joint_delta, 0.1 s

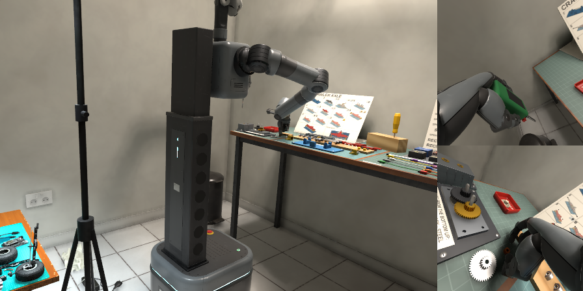R joints 65 45 -97 100 23 -38 76, 571 0 808, 4 4 -100, 86 52 6, 12, tips 17 26 107, 26 66 109, 6 44 75, -13 40 66. L joints 71 89 -70 79 -87 54 -166, 646 402 1071, 0 0 -100, -100 -8 0, 36, tips 16 -18 123, 26 -70 124, 6 -70 125, -16 -87 121. Torso joints 663. Base. Camera -980 -1182 1135, 65 73 -21, 75 -66 5

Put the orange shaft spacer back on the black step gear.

R487491502485487506502501t500500500i500500500m500500500r500500500 L501501500501500501500485t506463488i498524492m500515494r500500500 B500500500
